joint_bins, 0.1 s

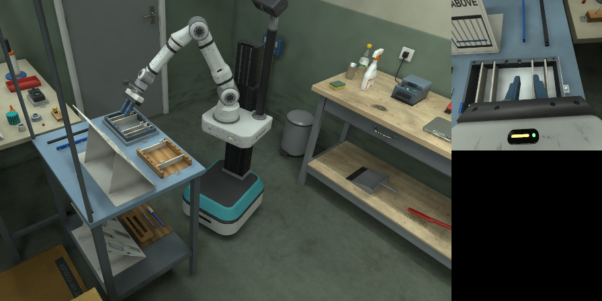R joints 47 21 119 -99 -22 -107, 513 -359 81, 65 -15 -74, -22 -97 0, 27. Torso joints 425. Base. Camera 1565 912 1071, -68 -41 -60, -56 83 7

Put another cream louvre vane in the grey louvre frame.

122 127 128 121 121 126 62 128 128 128 128
